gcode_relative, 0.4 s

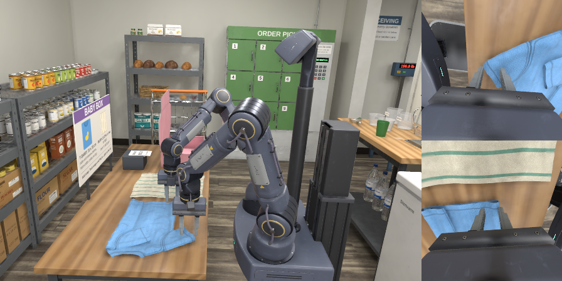R 436 -105 37, 0 0 -100, -100 -6 0, 30. L 341 122 37, 0 0 -100, 100 5 0, 37. Base. Camera 246 1072 666, 3 -95 -30, -100 -4 4

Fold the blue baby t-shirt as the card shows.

T1 G91 G1 X-0.4 Y0.8 Z-16.1
T2 G91 G1 X0.2 Y-0.4 Z-16.1 A0.0 B0.0 C0.0 S34.1
